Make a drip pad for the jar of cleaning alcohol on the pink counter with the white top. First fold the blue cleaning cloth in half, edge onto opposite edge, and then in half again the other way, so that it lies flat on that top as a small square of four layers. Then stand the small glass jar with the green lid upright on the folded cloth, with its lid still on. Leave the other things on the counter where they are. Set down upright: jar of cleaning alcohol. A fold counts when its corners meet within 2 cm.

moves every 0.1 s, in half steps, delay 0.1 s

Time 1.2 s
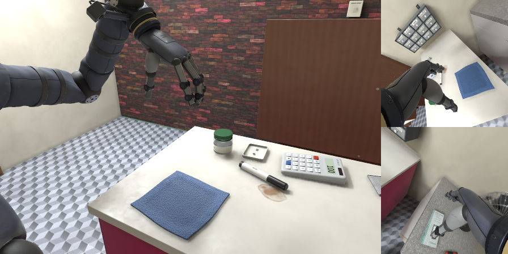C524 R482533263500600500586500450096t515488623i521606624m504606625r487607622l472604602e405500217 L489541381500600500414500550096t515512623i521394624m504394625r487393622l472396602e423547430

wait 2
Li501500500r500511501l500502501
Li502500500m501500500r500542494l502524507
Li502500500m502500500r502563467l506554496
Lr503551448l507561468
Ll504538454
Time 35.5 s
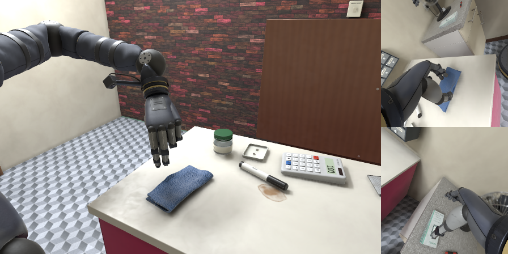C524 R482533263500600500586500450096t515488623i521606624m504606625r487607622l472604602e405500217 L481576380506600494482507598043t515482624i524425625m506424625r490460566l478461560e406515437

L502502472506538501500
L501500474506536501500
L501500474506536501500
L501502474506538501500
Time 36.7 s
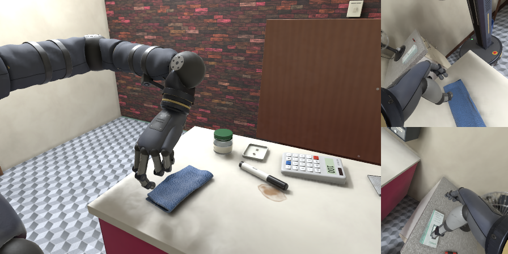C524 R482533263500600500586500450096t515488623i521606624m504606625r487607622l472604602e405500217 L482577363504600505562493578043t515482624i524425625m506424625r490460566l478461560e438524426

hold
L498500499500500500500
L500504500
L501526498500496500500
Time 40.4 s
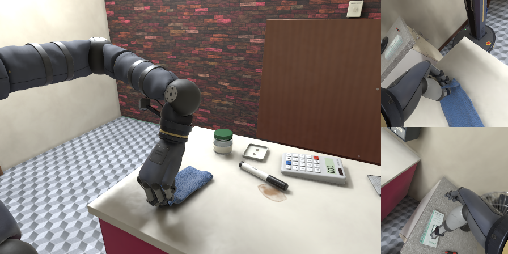C524 R481533263500600500586500450096t515488623i521606624m504606625r487607622l472604602e405500218 L483591363513598516560479577005t514470625i524450625m506450626r490460566l479461559e440525425

L511448514478500518500i496517491r500500497
L516440521473500520500t506461481i497518491m498519488r500500497l500500498
L524444529473500520500r500500497l500500498
L530454539472500522500m497521487r500500497l500500498
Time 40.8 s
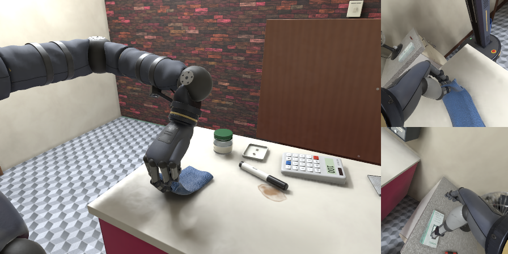C524 R482533263500600500586500450096t515488623i521606624m504606625r487607622l472604602e405500218 L485582365501600502561498579002t515467625i525450625m507450626r490460562l479461556e439524425

L536472546472500522500i493517492l500499498
L538494550474500521500r500499497l500499498
L534512545481502515500l500499498
L526526535496502503500l500499498
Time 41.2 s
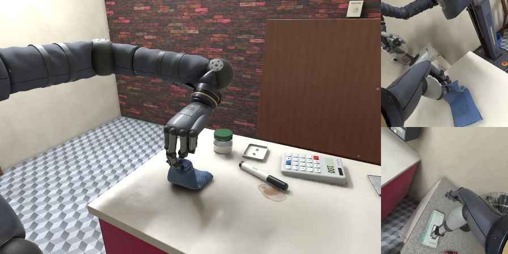C524 R482533263500600500586500450096t515488623i521606624m504606625r487607622l472604602e405500217 L492576374486597481559524577002t515466624i526450625m506450627r490460559l479460553e443526422

L517534524510500494500r499499499
L512536517516500490500l500499499
L509530513513500491500t505461481r500499499
L504516506507500495500r500498499
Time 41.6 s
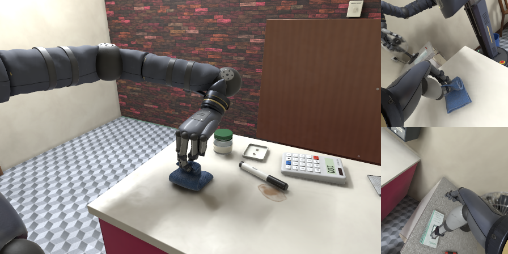C524 R482533263500600500586500450096t515488623i521606624m504606625r487607622l472604602e405500217 L497582380487598483560521577002t515467625i526451625m506450627r490459557l478459552e446528420

hold
hold
hold
hold
L504500506
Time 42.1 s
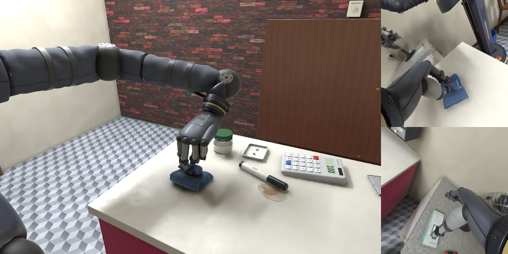C524 R482533263500600500586500450096t515488623i521606624m504606625r487607622l472604602e405500218 L498584381489598486560518578002t515467625i526451625m506450627r490457556l478458551e446529420

L506500510500502500500
L505500507
hold
hold
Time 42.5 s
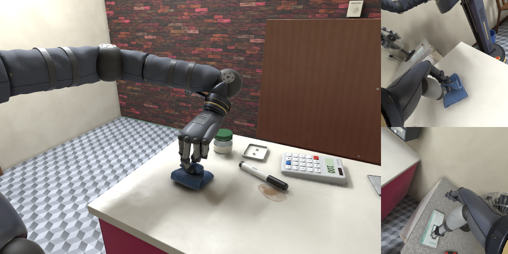C524 R482533263500600500586500450096t515488623i521606624m504606625r487607622l472604602e405500218 L499585383489598486561518578002t515467625i526451625m506450627r490457556l478458551e447529420

hold
hold
L502490501496500503500
L503484504493502505500
L504496506497502501500
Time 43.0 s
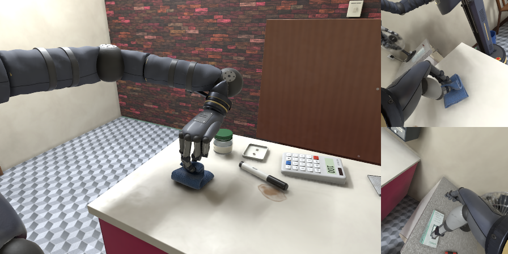C524 R482533263500600500586500450096t515488623i521606624m504606625r487607622l472604602e405500217 L499583383488598484560520577001t515467625i526450625m506450627r490457556l478458551e447529419

L504512506504500495500
L503512504506500496500
hold
hold
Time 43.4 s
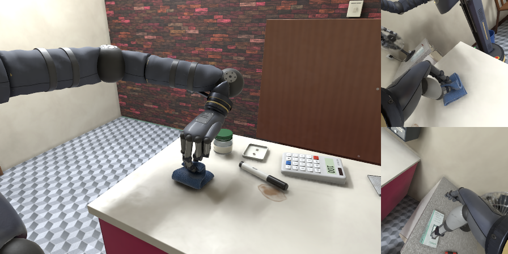C524 R482533263500600500586500450096t515488623i521606624m504606625r487607622l472604602e405500217 L500584384489598486561518577002t515467625i526450625m506450627r490457556l478458551e448529419

hold
L501500503t504465484i494514493m498517489r500500501
L502500505t502484494i497500499m500500496r500502503l500501501
L504500506t501507499i501482500m500483500r500501505l500501504
L504498506t501516500i504478500m500479500r500502505l501502505
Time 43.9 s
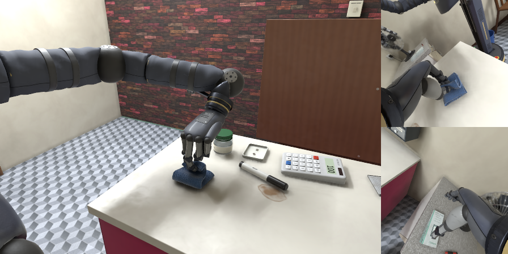C524 R482533263500600500586500450096t515488623i521606624m504606625r487607622l472604602e405500217 L500584385489598486561518577002t514466624i520448626m506450626r490458557l478458551e448529419

L504498506t500519501i502479499m499479499r500501504
L505500507t500513501m500487499r500500502l500500502
L507500508t500504500i500496500m500494500r500500502l500500502e507494495
L510500511r500500502
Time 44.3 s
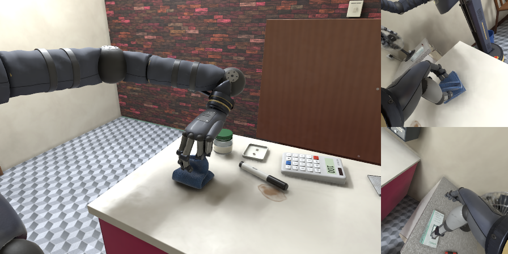C524 R482533263500600500586500450096t515488623i521606624m504606625r487607622l472604602e405500217 L501584386489598486561518577042t515482625i524425625m506426625r490459562l479460556e449530418

L513500515t500499500r500500502l500500502
L515500520i500501500m500501500r500500502
L520498527
L522492528501500498500l501501501
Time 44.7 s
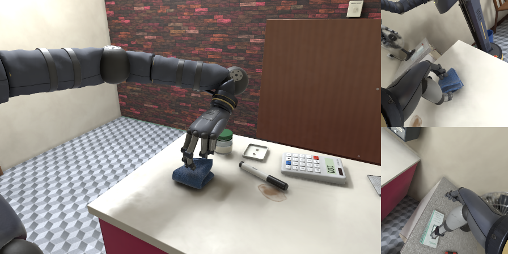C524 R482533263500600500586500450096t515488623i521606624m504606625r487607622l472604602e405500217 L504584390489598486561518577043t515482624i524424626m506424626r490459565l478460558e451530416

L517472524506500496500
L506450510510498494500
L485444480511496490500
L464450450514496489500
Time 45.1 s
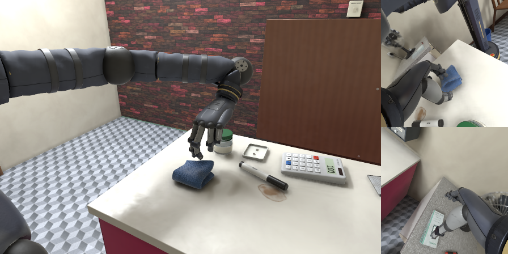C524 R482533263500600500586500450096t515488623i521606624m504606625r487607622l472604602e405500217 L508579394491599490561513578043t515482625i524425626m506425625r490459566l479461559e453529414

L454460440513498491500
L457472442511498492500
L474486463
L489496486
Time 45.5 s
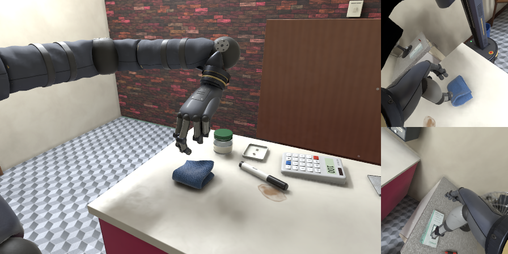C524 R481533263500600500586500450096t515488623i521606624m504606625r487607622l472604602e405500217 L499570383500600500560501580042t515482625i524425626m506425625r490459566l479461559e443525422

hold
L500502500500500500500
L500500500
L500498500500498500500t500503500i500497500m500497500
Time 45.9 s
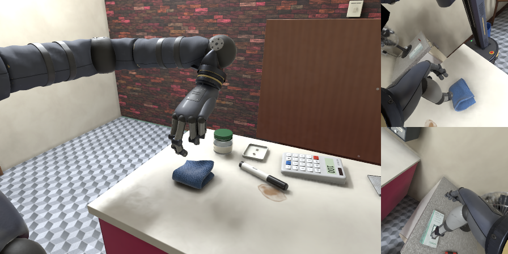C524 R482533263500600500586500450096t515488623i521606624m504606625r487607622l472604602e405500217 L498570382500600500560500580042t515482625i524425626m506425625r490459566l479461559e443524423

L506500510500486500500t500511500i500489500m500488500
L514502522500470500500t500514500i500486500m500485500
L518502527500464500500
L518500527500464500500
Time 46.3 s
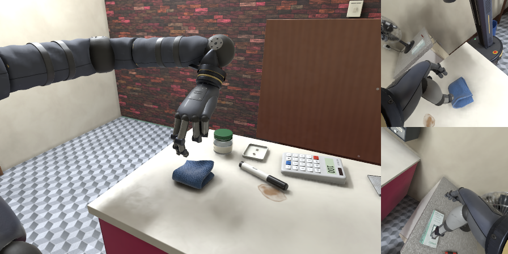C524 R482533263500600500586500450096t515488623i521606624m504606625r487607622l472604602e405500217 L500570384500600500550500586061t515491625i524415626m506415626r490459566l479461559e441524424

L516500526500464500500
L516500526500462500500
L517500528501462498500
L517502528501464498500
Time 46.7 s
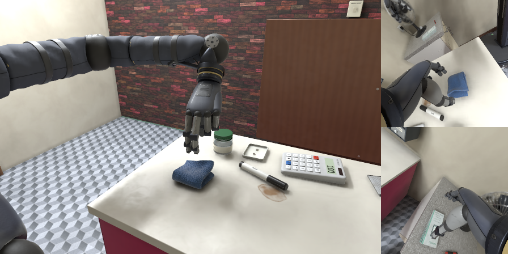C524 R482533263500600500586500450096t515488623i521606624m504606625r487607622l472604602e405500217 L504570390499600500524500597072t515496625i524410626m506409625r490459566l479461559e437523427

L516502526500464500500
L517500524500464500500
L516500526501464498500
L516500526501462498500e481502513
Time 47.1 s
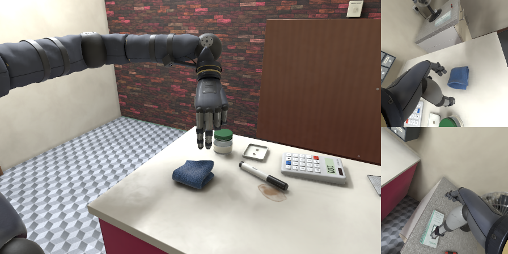C524 R482533263500600500586500450096t515488623i521606624m504606625r487607622l472604602e405500217 L508570396499600500497500600072t515497624i524410626m506409625r490459566l479461559e433522429

L516500526498462499500
L518500527498464499500
L518502527500464500500
L516502526503464499500
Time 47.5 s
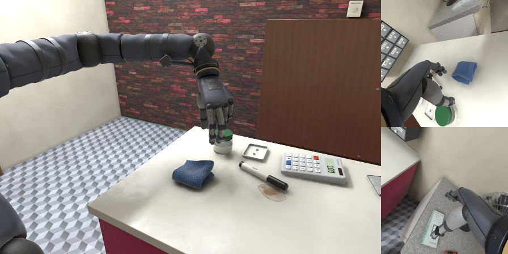C524 R482533263500600500586500450096t515488623i521606624m504606625r487607622l472604602e405500218 L512570401500600499469500595072t515497624i524410626m506409625r490459566l479461559e429521431

L516500526501464498500
L516500526500464500500
L516500528500464500500
L518500527501464498500
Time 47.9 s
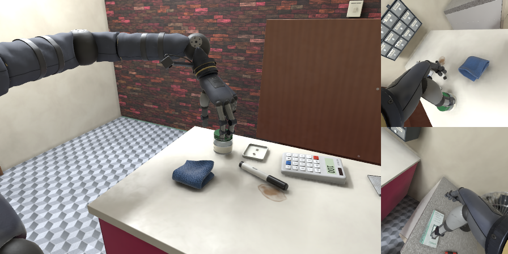C524 R482533263500600500586500450096t515488623i521606624m504606625r487607622l472604602e405500218 L515571407500600500444500583072t515497624i524410626m506409625r490459566l479461559e426520432

L518500527501462498500
L516500526500462500500
L516502526500464500500
L517502524500464500500
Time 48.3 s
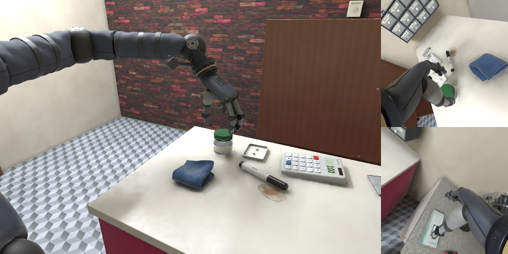C524 R482533263500600500586500450096t515488623i521606624m504606625r487607622l472604602e405500218 L519571413500600500423500563072t515497624i524410626m506409625r490459566l479461559e424519433

L516502526500464500500
L516500526501466498500
L510498516501478498500
hold
